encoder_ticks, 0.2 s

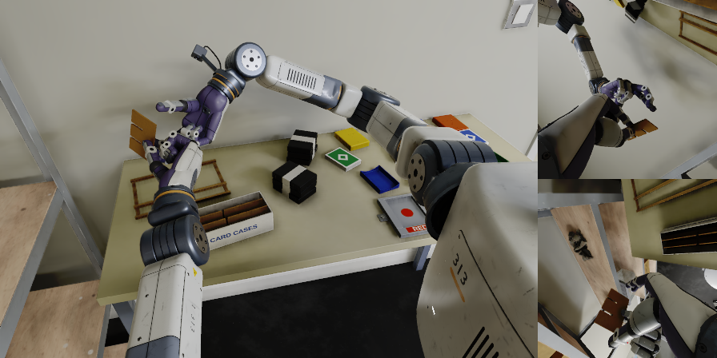R joints 5 76 19 105 115 -62 131, 535 -372 333, 58 80 15, 29 -3 -96, 94, tips 15 -8 124, 24 101 126, 7 101 125, -10 40 66, -22 40 58. L joints 88 -3 -93 81 -74 -13 60, 540 -332 334, 72 -65 26, 65 75 8, 0, tips 15 -42 124, 17 -54 126, 7 -44 65, -10 -41 58, -21 -40 53. Torso joints 683. Base. Camera 334 189 671, 1 -78 -63, -100 1 -3
2105,2915,2263,3247,3359,1340,3534,94,15,-8,124,24,101,126,7,101,125,-10,40,66,-22,40,58,3054,2019,994,2967,1207,1905,2728,0,15,-42,124,17,-54,126,7,-44,65,-10,-41,58,-21,-40,53,683,0,0,2048

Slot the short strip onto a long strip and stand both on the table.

2069,2882,2330,3241,3345,1294,3524,93,15,-7,125,24,101,126,7,102,125,-10,40,66,-21,40,59,3052,2031,1000,2972,1198,1912,2732,0,17,-53,120,18,-43,121,7,-45,63,-10,-42,56,-21,-41,51,683,0,0,2048
